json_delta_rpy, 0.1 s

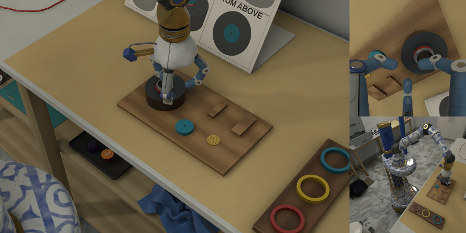R 510 233 58, 0 1 -100, 66 75 0, 40, tips 0 -28 133, 24 14 132, -24 14 133. Base. Camera 193 -510 840, 26 63 -73, 91 -41 -2

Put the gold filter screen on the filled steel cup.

{"arm": {"position": {"x": 4.4, "y": -21.2, "z": -3.5}, "rotation": {"roll": -0.1, "pitch": 0.2, "yaw": -3.9}}}
